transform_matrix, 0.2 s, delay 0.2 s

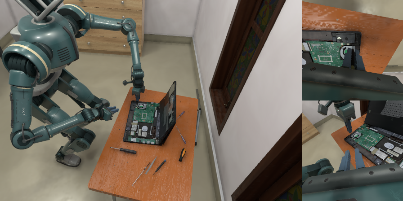R 352 -38 131, 42 77 -47, 88 -48 0, 14. L 445 149 66, 0 1 -100, 9 100 1, 9. Base. Camera 686 -828 1069, -11 70 -71, 98 20 5
right matrix: 0.230 0.876 0.424 0.352 0.414 -0.482 0.772 -0.038 0.881 -0.002 -0.474 0.131; gripper: 0.014
left matrix: -0.996 0.090 -0.003 0.445 0.090 0.996 0.013 0.149 0.004 0.013 -1.000 0.066; gripper: 0.009
base: 0.000 0.000 0.000

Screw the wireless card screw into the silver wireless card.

left matrix: -0.930 0.367 -0.007 0.441 0.367 0.930 0.008 0.149 0.009 0.005 -1.000 0.064; gripper: 0.000
